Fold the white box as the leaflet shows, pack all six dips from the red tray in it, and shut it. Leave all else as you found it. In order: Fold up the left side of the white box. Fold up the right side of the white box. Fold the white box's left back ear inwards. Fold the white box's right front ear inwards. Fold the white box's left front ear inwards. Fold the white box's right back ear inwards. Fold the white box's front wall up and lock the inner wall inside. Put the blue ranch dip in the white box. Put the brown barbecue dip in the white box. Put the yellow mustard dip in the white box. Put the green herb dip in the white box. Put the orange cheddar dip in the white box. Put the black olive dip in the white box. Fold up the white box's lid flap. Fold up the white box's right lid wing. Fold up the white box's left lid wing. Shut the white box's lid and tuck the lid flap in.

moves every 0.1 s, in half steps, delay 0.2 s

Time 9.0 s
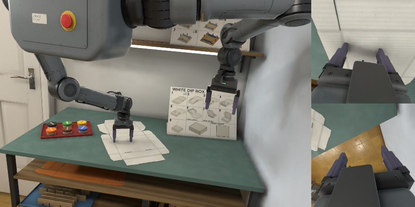C517 R572571478500600500592500461094e589475412 L468648548500600500597500523079e415561483

L486510480500524500500
L487510484500516500500
L494510494
L499512499
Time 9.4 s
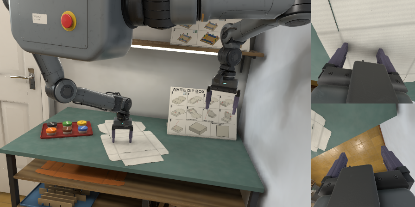C517 R572571478500600500592500461094e589475412 L467648546500600501600500508079e412563481

L499512501500502500500
hold
hold
L494512489500516500500
L493510479500526500500
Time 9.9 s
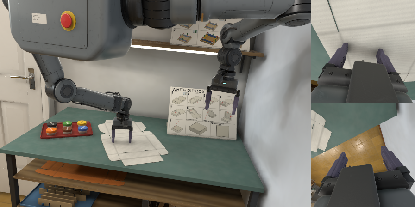C517 R572571477500600500592500461094e589475412 L467648546500600500600500508079e412562482

L495510486500520500500
L497510497
L499512501
hold
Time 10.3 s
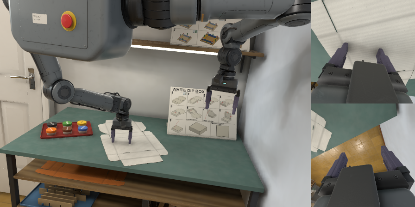C517 R572571478500600500592500461094e589475412 L467648545500600500600500496080e410563481

L499512501
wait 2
L494510491500514500500
L490510484500522500500
L493510490500518500500
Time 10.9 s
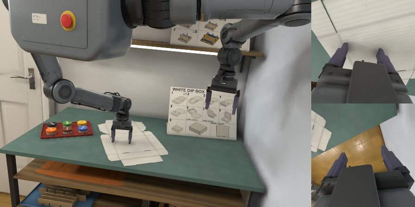C517 R572571478500600500592500461094e589475412 L467648545500600500600500493080e410563481

L500510500
L501512501
hold
hold
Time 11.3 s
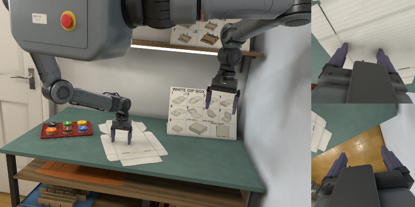C517 R572571478500600500592500461094e589475412 L466648544500600500599500486080e409563481

L496512493500510500500
L490510487500518500500
L494510491500516500500
L499510499
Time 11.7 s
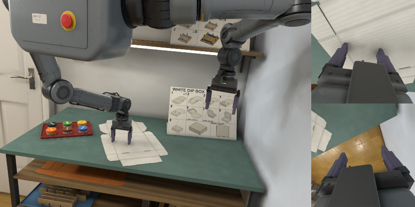C517 R572571478500600500592500461094e589475412 L466648544500600500598500480080e408564480

L500512500
hold
hold
R474520519500492500460 L500498500
R449540539500484500460 L500480500
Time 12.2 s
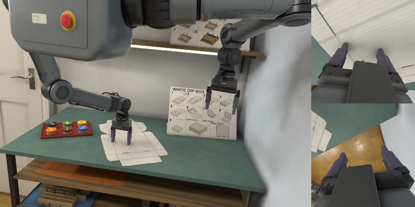C517 R572571477500600500592500461094e589475412 L466648544500600500598500478080e408564481

R431552550500482500460e499512585 L499456501
R427556551500480500500 L500442500
R426558553500478500500 L499440499
R427556554501478501464 L497440500500500500460
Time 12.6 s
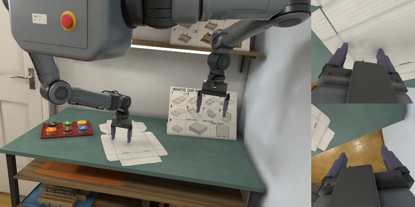C517 R560580486500600499596500472093e588477431 L466641544500600500597500477080e406564479

R427556554501480501500 L490452496500496500460
R426556553501480501500e461528597 L483468491500492500460
R426556553500478500500e454528596 L475482488499486501500
R427556554501478499500e448538587 L470490487499480501460
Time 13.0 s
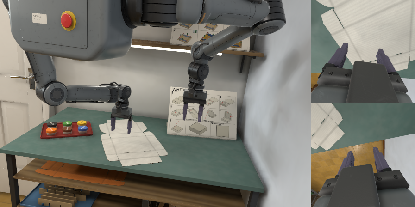C517 R544593498500600499599500488052e581484453 L465630543500600500598500479080e403565477

R426556553503478500500e444540580 L466496485500478500460
R427556551501478501500 L465500484500478500460
R429558553500478500500 L462502484500478500464
R427556554500480500500 L462500484500476500500
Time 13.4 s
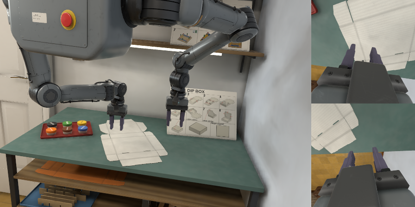C517 R528606510500600500600500505050e568492472 L458628540500600500600500494029e397567472

R426556553500480500500e420544558 L462500484500476500500
R427556551500478500500e416538554 L462502484500478500500
R430560551503478500500e412544547 L462502484500478500500
R436566546503480500500e412556533 L463502483500478500500
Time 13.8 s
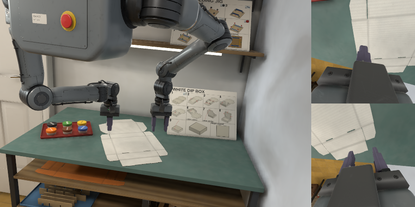C517 R511618522500600499598500521050e550502485 L450627537500600500599500512000e391567467

R457580531500488500500e425574509 L469506485500478500500
R481594512500496500500 L473514490500478500500
R497584503 L480524488500486500500
R501562501e468554484 L487532493
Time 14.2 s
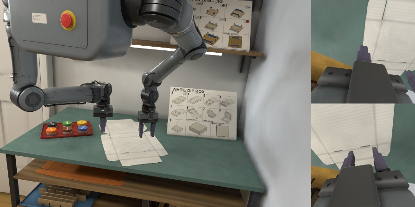C517 R499635531500600499594500533050e533517488 L442628534500600500596500529000e388567461

R504546501 L493536498
R504534499 L499530499
R503518500 L501518499
hold
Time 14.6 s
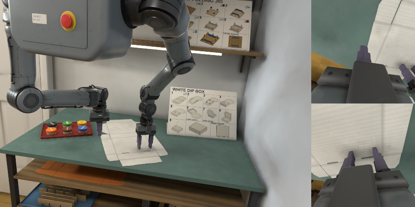C517 R499648531500600500594500533050e526526486 L439635532500600500594500533000e389567459

hold
L499498501
hold
hold
hold
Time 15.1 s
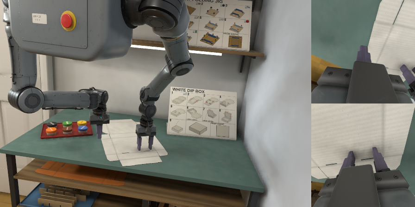C517 R499648531500600500594500533050e526526486 L439637532500600500595500533000e389567459

L496498501
hold
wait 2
L501524504499500501500
L503546509
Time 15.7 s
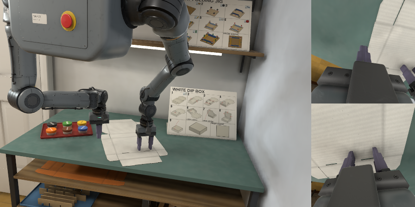C517 R499648531500600500594500533050e526526486 L439637532500600500595500533000e389567459

L504548507
L501538504500498500500
L500528503
L503518500
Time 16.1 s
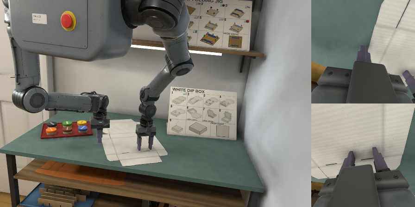C517 R499648531500600500594500533050e526526486 L440646534499600500594501533000e394567461

L506508503
L508504503
L514504506
L518504507
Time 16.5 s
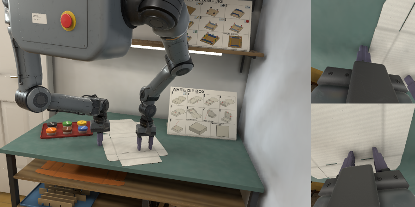C517 R499648531500600500594500533050e526526486 L440648534499600499594501534000e395567462

L521504507
L516502504
L511498503
L511494503
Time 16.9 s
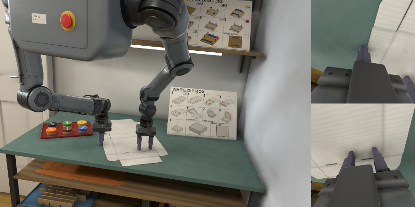C517 R499648531500600499594500533050e526526486 L441648535498600499594502534000e395567463

L510488502
L510482499
L511480500
R499512496 L511478500
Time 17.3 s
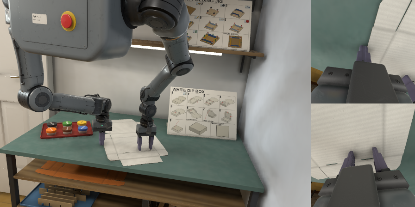C517 R499648531500600500594500533050e526526486 L442646535499600500594501534000e395567463

L516476502
L514480500
L499494496
L480512488
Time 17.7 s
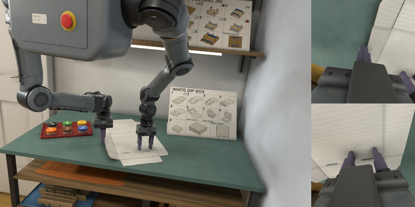C517 R499648531500600500594500533050e526526486 L443642536499600500594502534000e394567464

L478526488
L486532494
L503522500
L513508504
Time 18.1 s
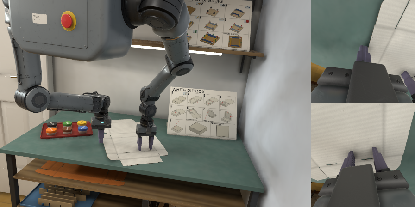C517 R499648531500600500594500533050e526526486 L440646534499600500594501533000e394567461

L513492504
L510478504
L514468506
L521464507
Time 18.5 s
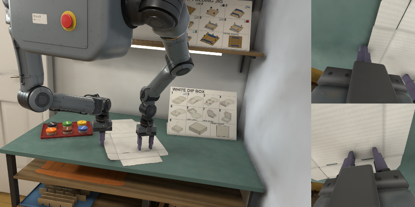C517 R499648531500600500594500533050e526526486 L443646535499600499594501533000e395567463

L530466510
L538472513
L542482515
L546492516
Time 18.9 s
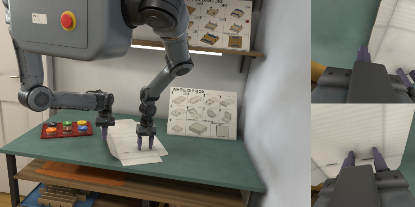C517 R499648531500600500594500533050e526526486 L447639536499600499594501533000e396567467

L545502515
L542510515
L537518512
L531522509
